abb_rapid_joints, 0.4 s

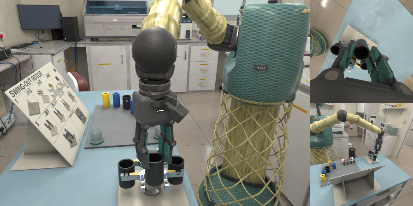R joints 118 10 26 56 -30 -68 -33, 987 -184 176, 0 0 -100, 75 -66 0, 42. Torso joints 680. Camera 1387 5 475, -84 -40 -37, -43 90 1
MoveAbsJ [117.6,9.8,26.0,55.7,-29.7,-67.8,-32.7], vmax, fine, tool0;
g_MoveTo 41.6;
Set_torso [679.6];

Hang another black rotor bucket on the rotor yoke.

MoveAbsJ [116.5,9.6,25.7,55.4,-29.9,-67.5,-33.3], vmax, fine, tool0;
g_MoveTo 32.0;
